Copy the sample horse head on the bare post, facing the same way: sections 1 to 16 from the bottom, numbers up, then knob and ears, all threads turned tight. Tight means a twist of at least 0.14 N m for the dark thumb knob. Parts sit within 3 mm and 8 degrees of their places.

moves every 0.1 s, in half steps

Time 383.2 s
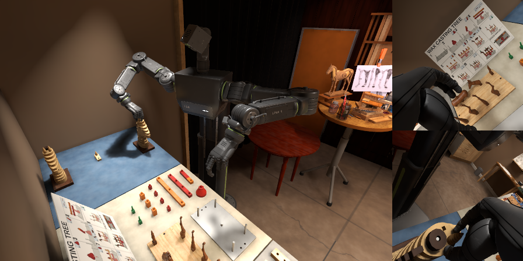C531 R410645532504600500594496466012t512522604i512556605m506536558r492534551l481534546e409573600 L516620387500600500580500560053t512493605i520428605m505428605r492467555l482467550e602579435

Rm500499503r500500502l500500502
Rr500500502
Rm499500502l500500501
R503498501t501499500i500501500r500500502l501499502
R502472499r500500502
R499444498498502501500m500501501
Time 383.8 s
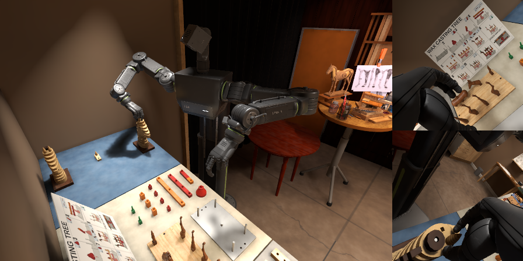C531 R410643532504600500594496466013t513521605i513558605m505536561r492534554l482533549e409572600 L516620387500600500580500560053t512493605i520428605m505428605r492467555l482467550e602579435

R485436496500508504500r500500501
R466446491501516508500m500501501
R424468480503534507500
R382484468502552504500
